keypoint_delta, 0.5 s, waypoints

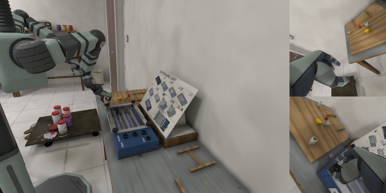R -246 486 922, 0 100 2, 84 -1 54, 8, tips 3 23 103, 16 51 105, 6 37 54, -8 35 48. L -513 335 1125, 0 100 0, -63 0 -78, 23, tips 13 -15 105, 13 -64 105, 5 -37 62, -8 -34 55. Base. Camera 1376, 2 42 91, 100 -4 0

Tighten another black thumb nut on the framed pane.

R505498495498500496506500500t500496500i499504501m500500501r500500500 L501499498502500504497500497t500500500m500500500r500500499 B500500499
